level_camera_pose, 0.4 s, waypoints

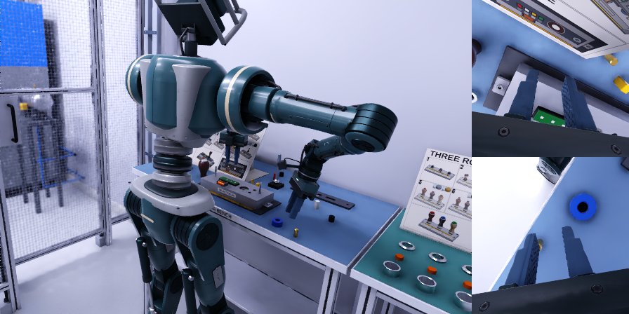R 211 465 939, -26 96 -2, -12 -1 99, 28. L 19 443 1334, 0 100 -1, 91 -1 -41, 28. Base. Camera 540, 2 30 95, 100 -8 0
R553616485474596498488499599028 L505611584500600499591499459028 B500500500

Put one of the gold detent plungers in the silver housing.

R555618479469595495483499599028 L519613581500600499599500517028
